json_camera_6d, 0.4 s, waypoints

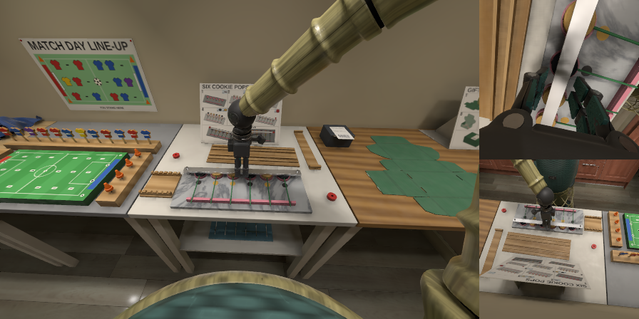R 9 35 637, 1 75 66, -4 66 -75, 48. Camera 502, 0 -76 -66
{"arm": {"position": [0.009, 0.035, 0.637], "rotation": [0.999, 0.021, -0.036, -0.041, 0.658, -0.752], "gripper": 0.048}}

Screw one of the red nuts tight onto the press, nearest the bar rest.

{"arm": {"position": [0.022, 0.024, 0.623], "rotation": [0.993, -0.081, 0.091, 0.121, 0.654, -0.747], "gripper": 0.048}}
